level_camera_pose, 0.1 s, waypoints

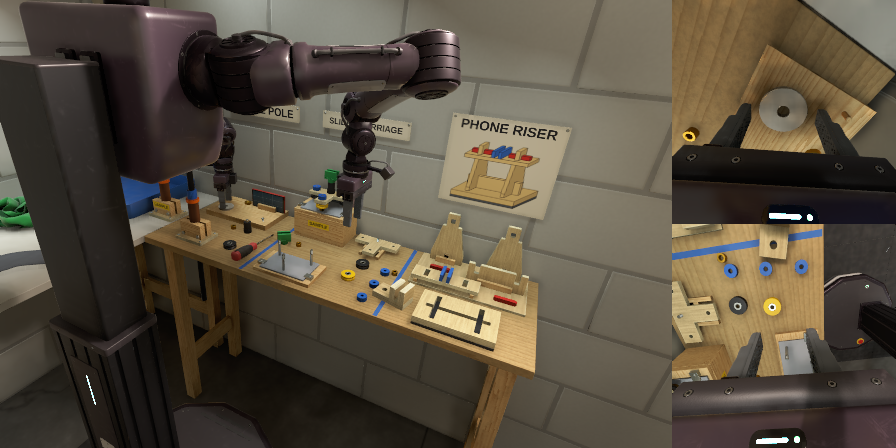R 67 438 934, 0 100 0, -48 0 -88, 50. L -389 603 1378, 0 100 0, 2 0 100, 73. Base. Camera 649, 2 44 90, 100 -5 0
R517609483500600500452500412050 L403651595500600500502500600073 B500500500

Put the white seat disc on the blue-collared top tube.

R517610484500600500452500412050 L403650595500600500502500600073
